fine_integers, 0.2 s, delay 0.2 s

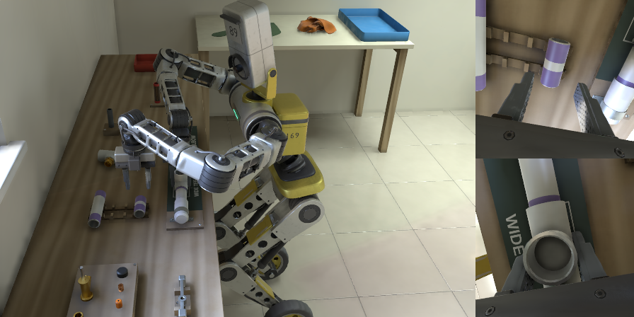R 320 146 31, 3 36 -93, 100 -10 0, 41. L 456 243 105, 0 0 -100, -100 9 0, 49. Base. Camera 428 1506 953, -18 -83 -52, -98 20 2
32039,14645,3145,-21218,-19274,-3931,4091,45558,24311,10510,21141,-23233,0,4919,0,0,0

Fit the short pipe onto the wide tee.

31984,13647,4975,-21330,-19380,-3754,5491,45660,24285,6867,21137,-23238,-5,4919,1,-42,-8
